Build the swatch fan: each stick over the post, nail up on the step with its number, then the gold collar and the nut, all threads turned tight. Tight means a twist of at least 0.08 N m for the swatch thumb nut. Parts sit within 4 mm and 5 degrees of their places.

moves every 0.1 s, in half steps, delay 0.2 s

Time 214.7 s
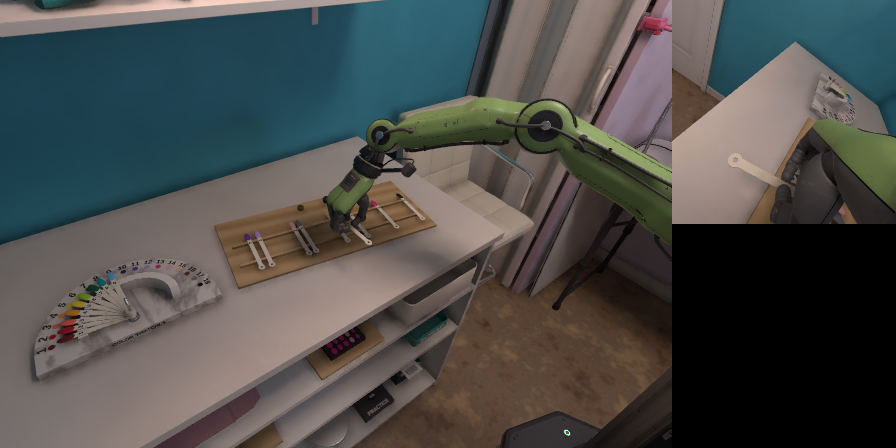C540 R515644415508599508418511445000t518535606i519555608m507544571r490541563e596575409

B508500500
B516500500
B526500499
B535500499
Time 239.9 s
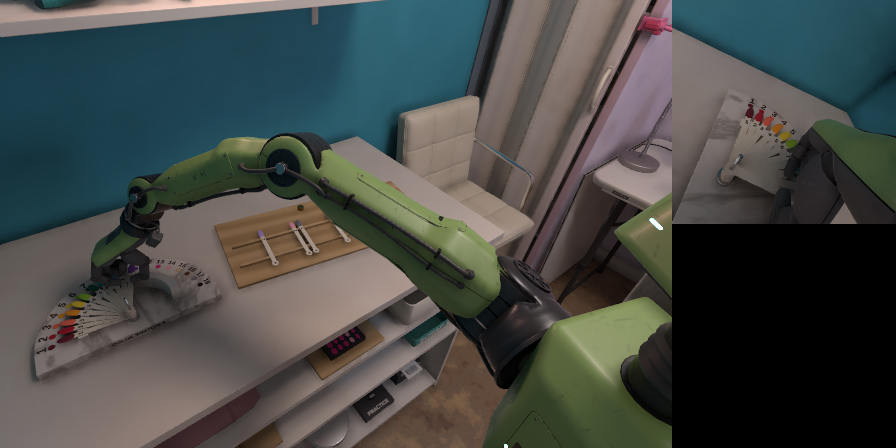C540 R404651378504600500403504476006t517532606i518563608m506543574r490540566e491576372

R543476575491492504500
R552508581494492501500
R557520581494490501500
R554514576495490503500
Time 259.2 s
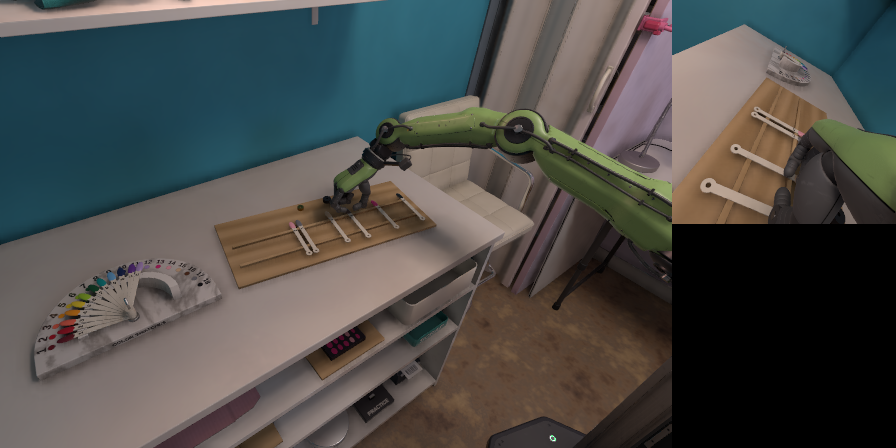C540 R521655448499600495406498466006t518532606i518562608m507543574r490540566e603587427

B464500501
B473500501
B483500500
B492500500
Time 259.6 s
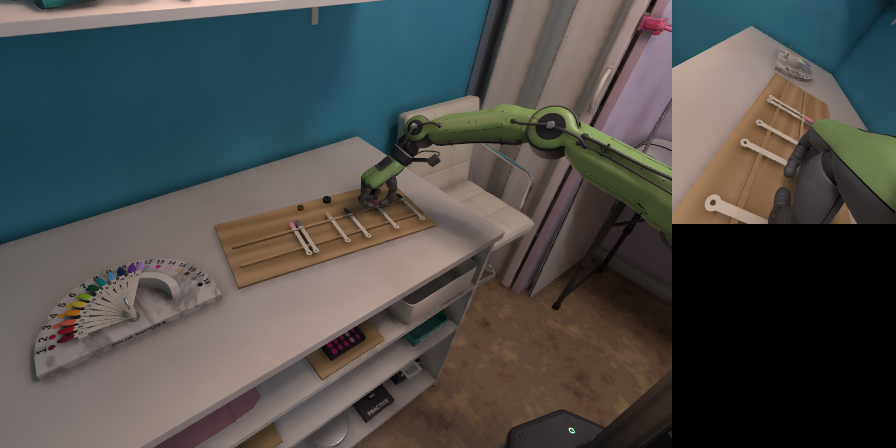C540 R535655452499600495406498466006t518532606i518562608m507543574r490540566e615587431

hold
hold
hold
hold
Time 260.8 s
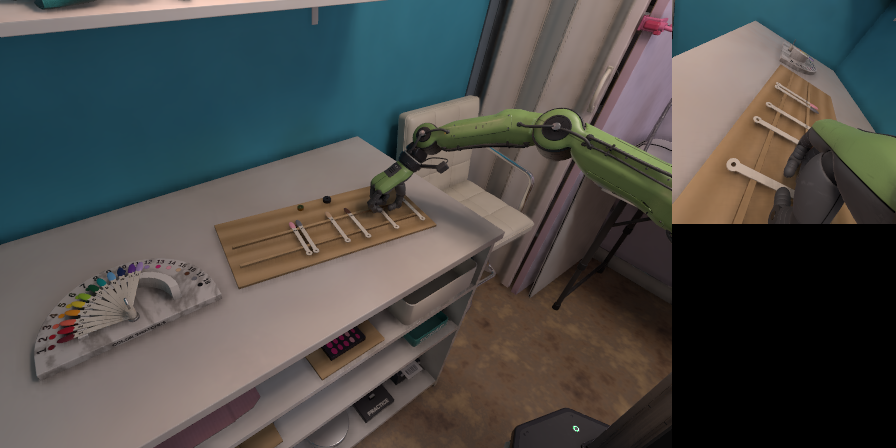C540 R540662455498600497406498465006t518532606i518562608m507543574r490540566e621590434

R500504500
R501500497
hold
hold
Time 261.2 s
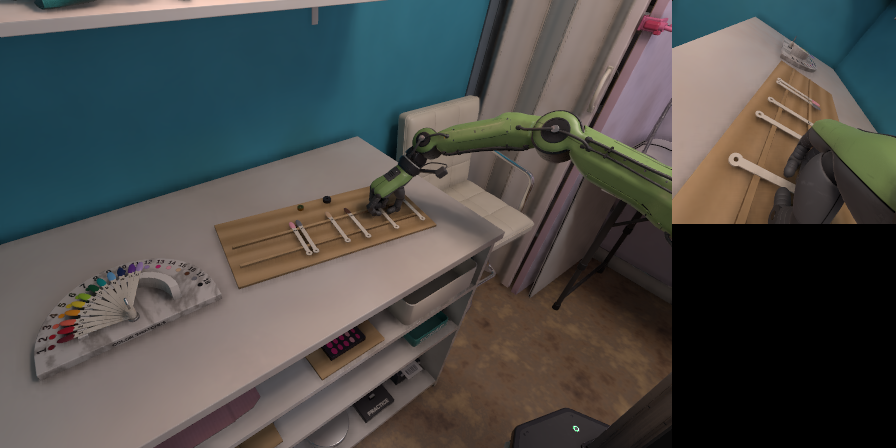C540 R540664455498600498406498466006t518532606i518562608m507543574r490540566e621591434

hold
hold
R500500500
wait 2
Rt500505500i501495500
hold
Ri501495500
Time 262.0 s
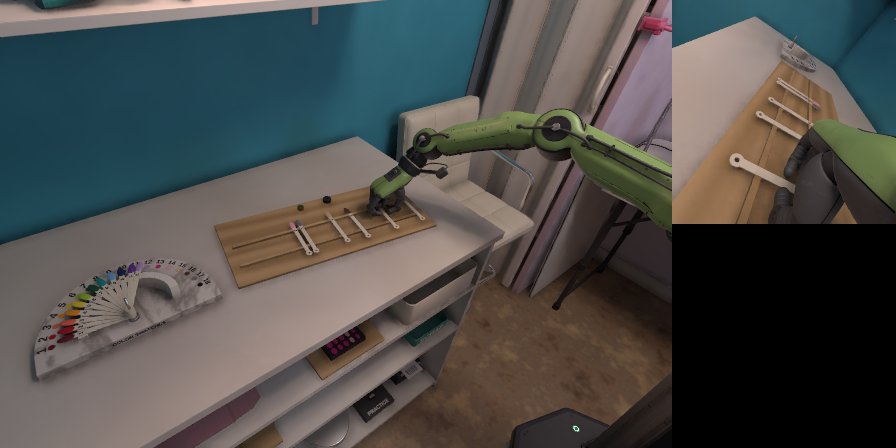C540 R540664455498600498406498466006t518532606i518562608m507543574r490540566e621590434

Ri500495500
Rt500498500i500499500
Ri500499499m500500499r500500499
Rt500499499m500500498r500500498
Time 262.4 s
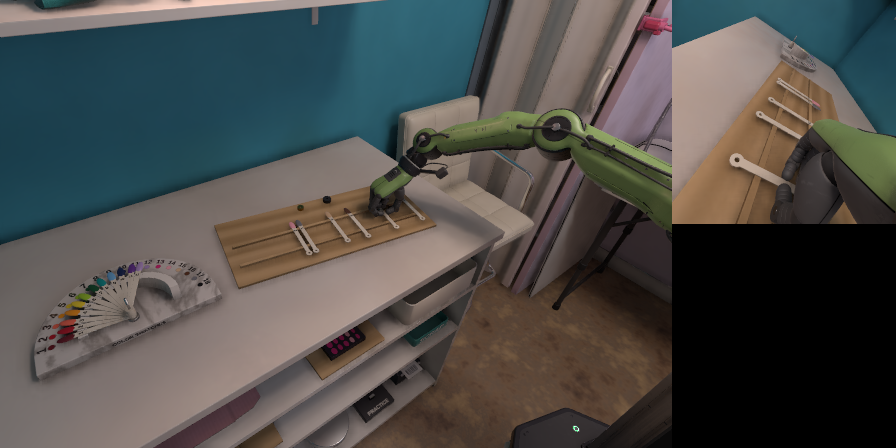C540 R540664455498600498406498466000t518535606i519557608m507543574r490540566e621590434

Rt500501499i500498499
Rm500500498r500500498
hold
R500498500t500501500
R500494500
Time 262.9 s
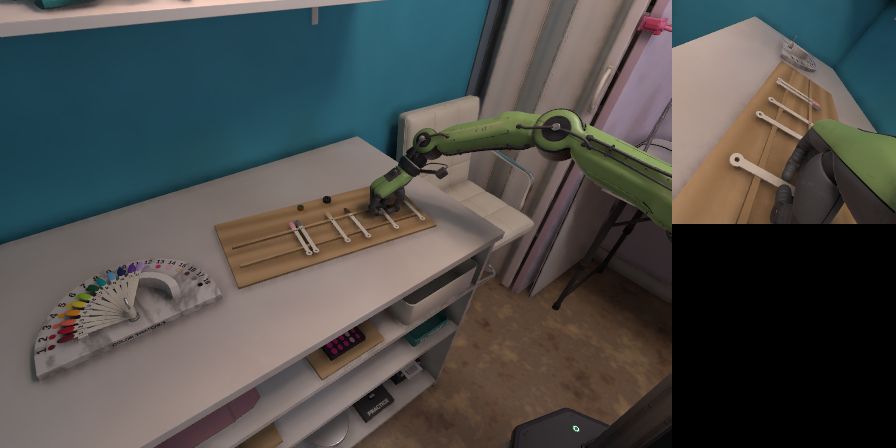C540 R540664455498600498406498466000t518535606i519556608m507543571r490540563e621590434

R500486500498498501500i500498499m500500499
R499480498497496499500
R500476500497496499500
R500472500499496498500
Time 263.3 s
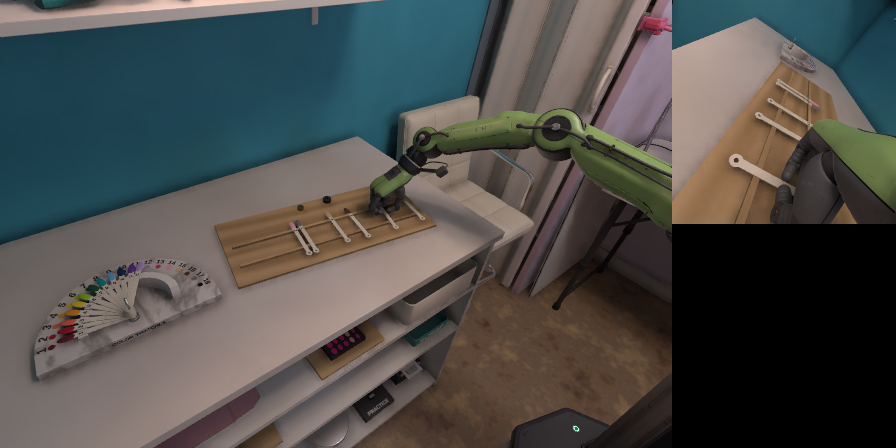C540 R540662455498600497406497465000t518534606i519556608m507543570r490540563e621590434

R500474500499496498500
hold
hold
hold
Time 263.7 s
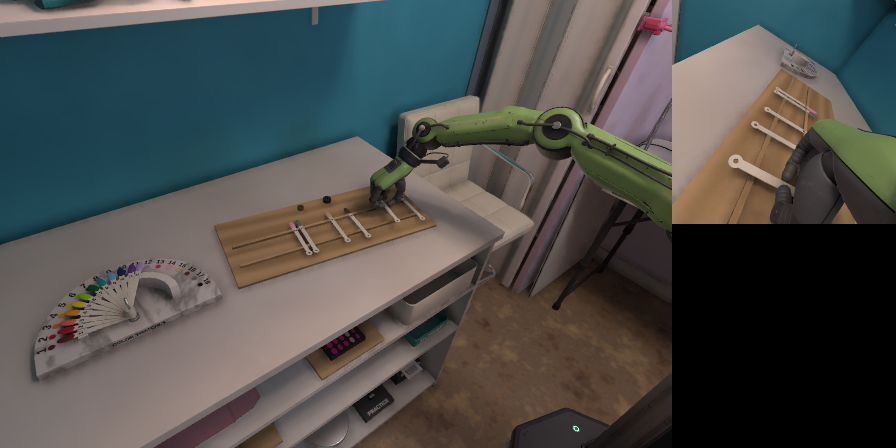C540 R540657455499600496407498462000t518534606i519555608m507543570r490540563e620589433

hold
R499500498500500500500
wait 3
R474486468501504497500
R445474437502508495500
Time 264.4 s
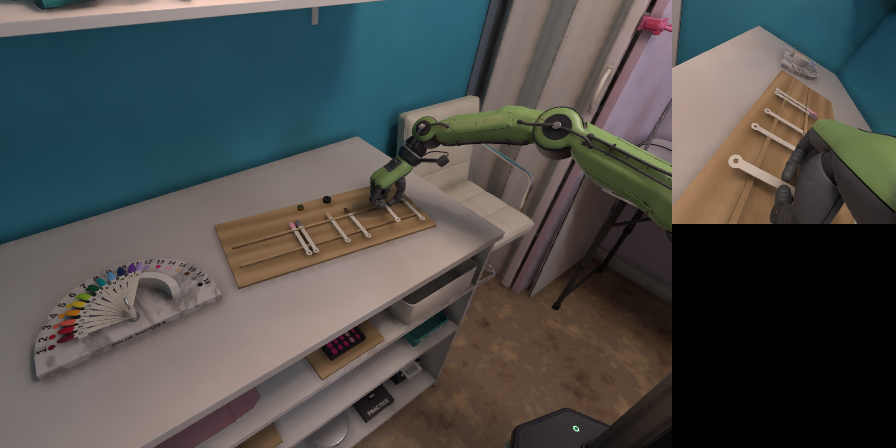C540 R540657455499600496407498462000t518534606i519555608m507543570r490540563e620589433

R431470418504508494500
R434472419505510496500
R438472421504510498500
R443474423504510498500
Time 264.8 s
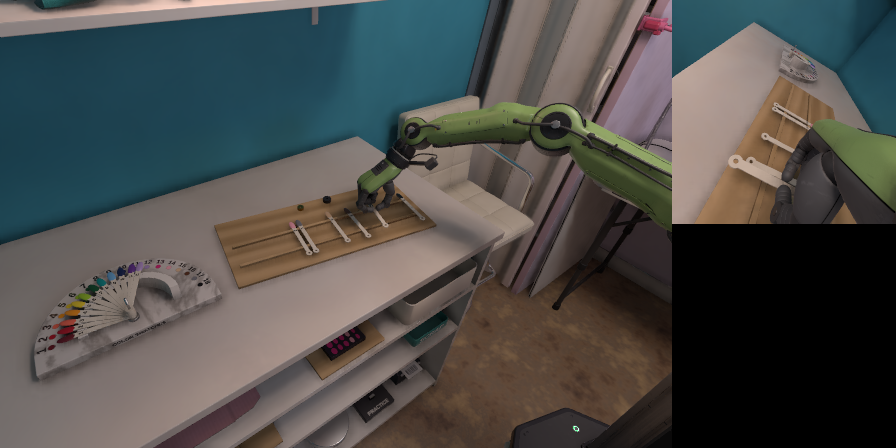C540 R528651440503600498405502468000t518534606i519555608m507543570r490540563e612582424

R442474421502510499500
R441474420503510501500
R442476417504510503500
R448480421504510503500
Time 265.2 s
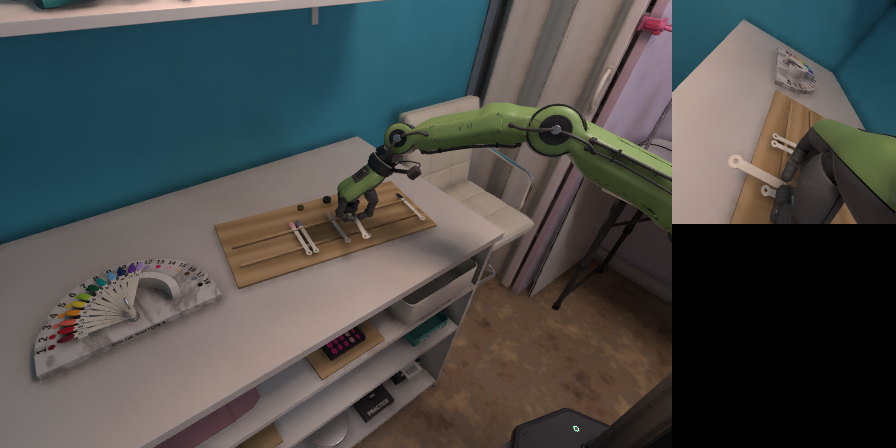C540 R515646423504600500403504476000t518534606i519555608m507543570r490540563e603578411

R469486449501506502500
hold
R501498502
hold
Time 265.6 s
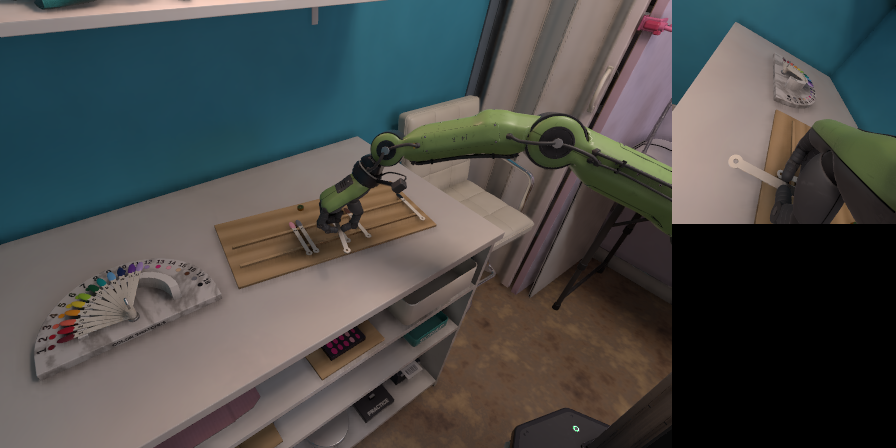C540 R508643412503600502402503480000t518534606i519555608m507543570r490540563e599577402

hold
B505500500
B514500500
B524500500
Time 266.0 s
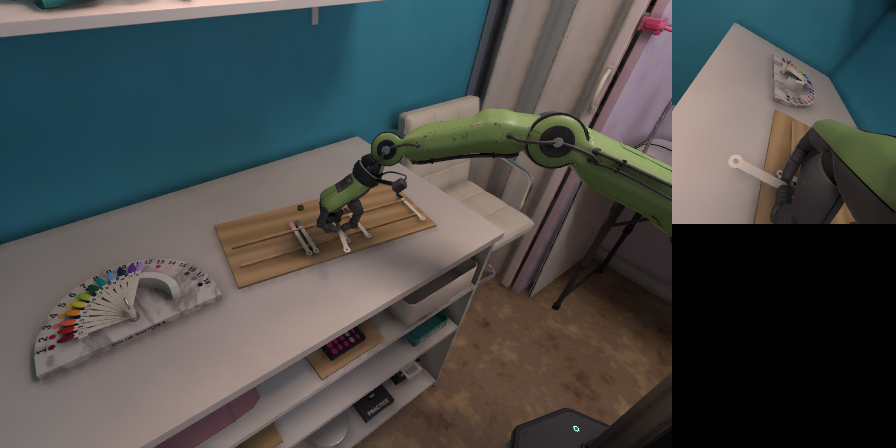C540 R508643412503600501402503480000t518534606i519555608m507543570r490540563e598577402

B533500500
B542500499
B550500498
B556500498
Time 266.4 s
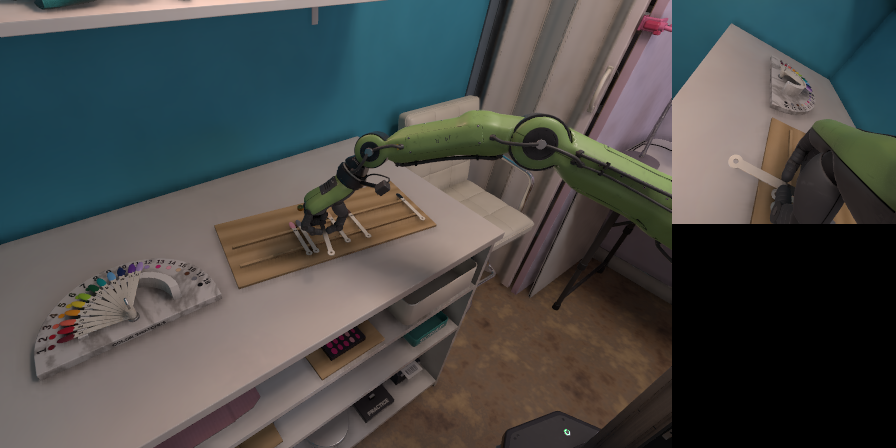C540 R496643408503600501402503480000t518534606i519555608m507543570r490540563e586577398

B562500498
B566500498
B569500498
B570500498
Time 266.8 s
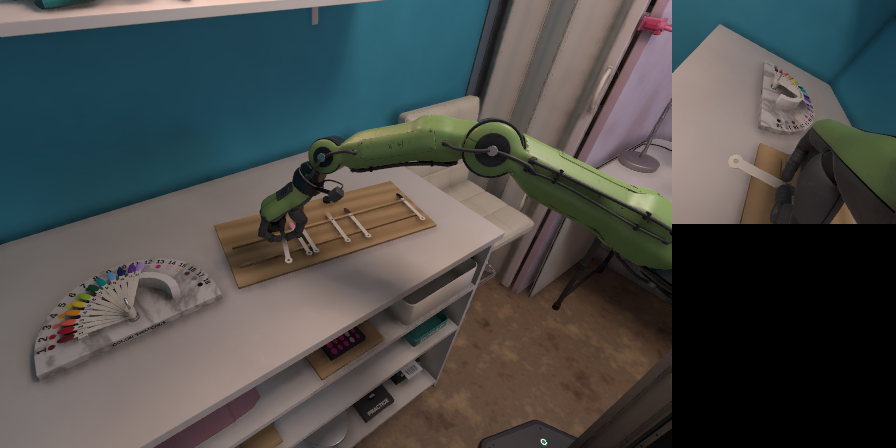C540 R472643401503600501402503481000t518534606i519555608m507543570r490540563e562577391

R500500500 B571500498
B569500498
B566500499
B561500499
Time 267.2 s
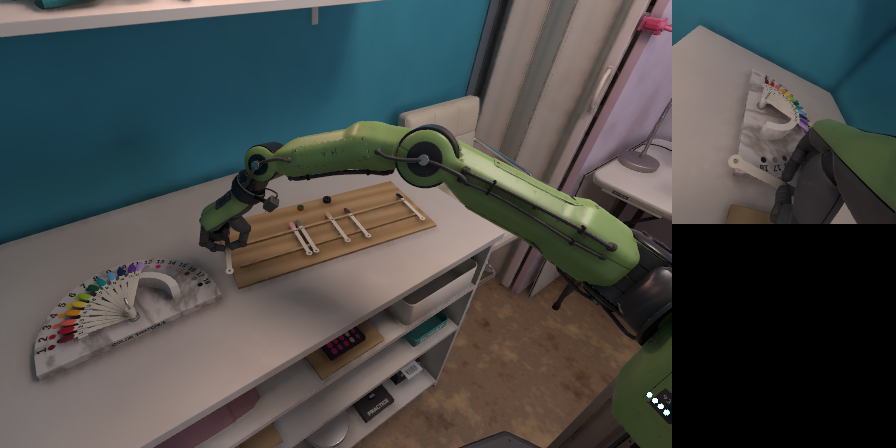C540 R443643392503600501402503481000t518534606i519555608m507543570r490540563e534577381

B555500499
B549500498
B541500499
B533500499
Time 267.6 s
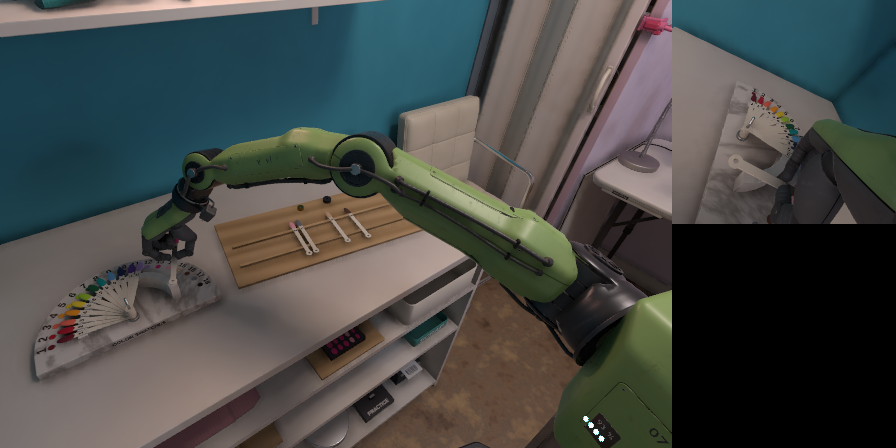C540 R421643385503600502402503481000t518534606i519555608m507543570r490540563e511577374

B523500500
B513500500
hold
hold
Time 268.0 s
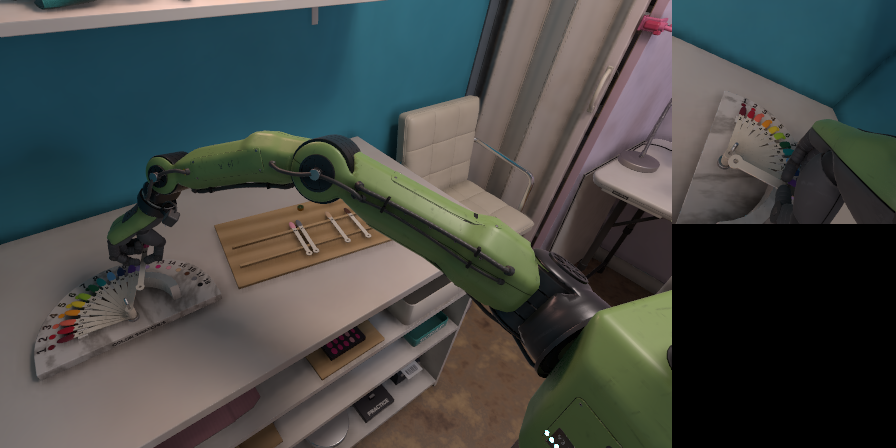C540 R410644382503600502402503482000t518534606i519555608m507543570r490540563e501577371

hold
hold
hold
hold
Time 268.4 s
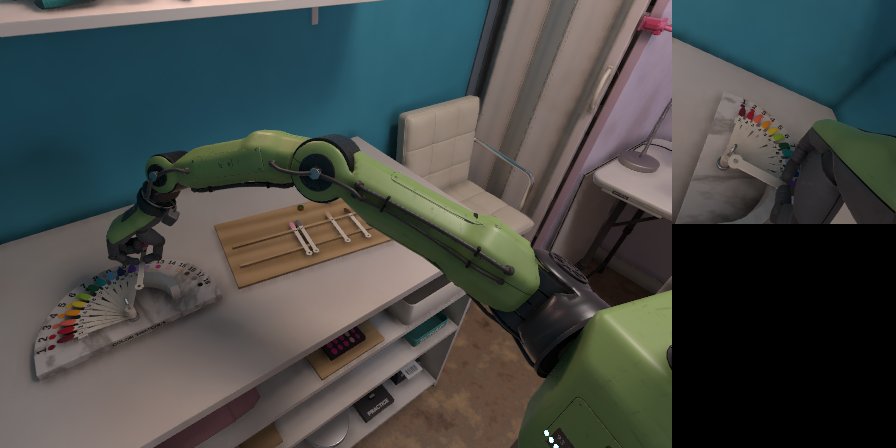C540 R411643382503600501402503482000t518534606i519555608m507543570r490540563e501577371

hold
R488506484499508503500
R475514472498514505500
R478516477498512505500
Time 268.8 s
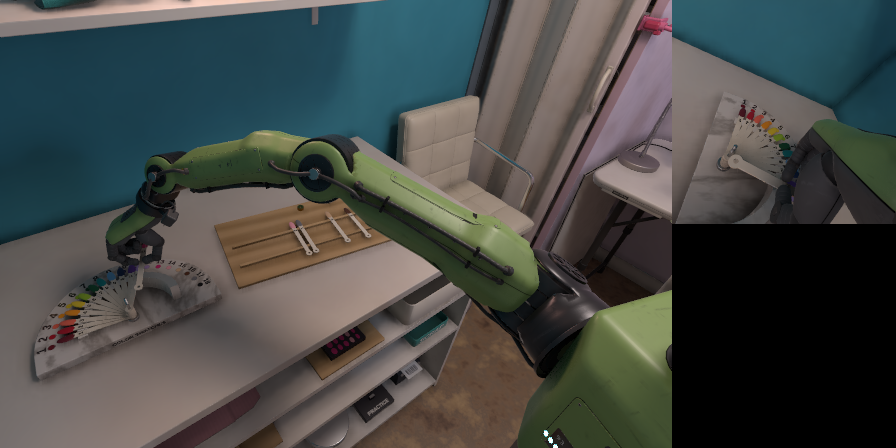C540 R410644381502600501401502484000t518534606i519555608m507543570r490540563e501577370

R489510492499508503500
R497504499
hold
hold
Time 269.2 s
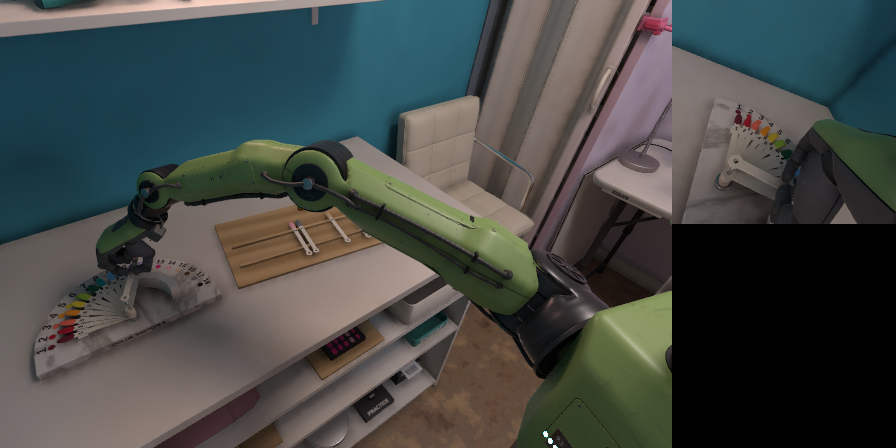C540 R407646378500600500400500490000t518534606i519555608m507543570r490540563e499578368

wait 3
R501498502
R502498504
hold
R500500500
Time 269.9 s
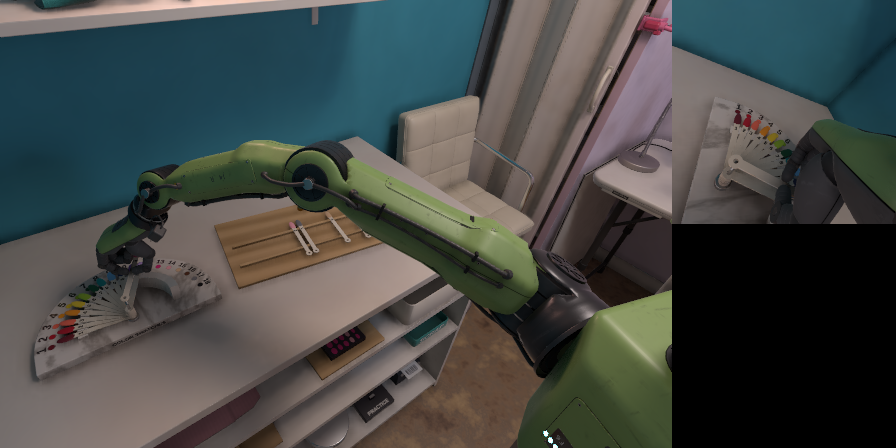C540 R407646378500600500401500490000t518534606i519555608m507543570r490540563e499578368

hold
hold
R500502500
R498504501
R497506499502502499500
